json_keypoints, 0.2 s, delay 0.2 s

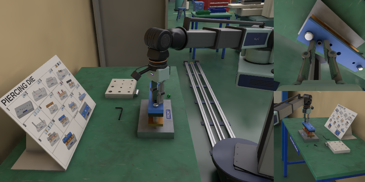R 417 676 146, 0 0 -100, 86 -52 0, 19. Base. Camera 174 1352 556, 39 -80 -46, -91 -42 -4
{"arm": {"points": [416.6, 675.8, 265.6, 400.1, 686.0, 145.6, 433.6, 665.7, 145.6]}, "base": [0.0, 0.0, 0.000]}

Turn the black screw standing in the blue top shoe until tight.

{"arm": {"points": [422.6, 675.0, 265.6, 400.2, 669.9, 145.6, 445.4, 680.5, 145.7]}}
